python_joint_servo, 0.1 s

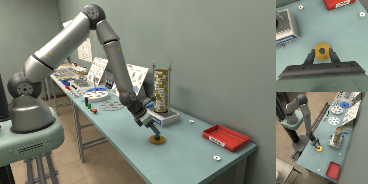R joints 5 43 -19 126 -31 -27 32, 530 -180 63, 56 -14 -82, -26 -97 -1, 47. Torso joints 579. Base. Camera 44 -810 500, 51 81 -29, 84 -54 -3
arm.servo_j([0.087, 0.759, -0.336, 2.199, -0.535, -0.473, 0.560])
arm.gripper.move(0.047)
torso.move(0.579)
base.move(0.000, 0.000, 0.000)

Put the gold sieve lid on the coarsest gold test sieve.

arm.servo_j([0.087, 0.808, -0.332, 2.167, -0.516, -0.489, 0.555])
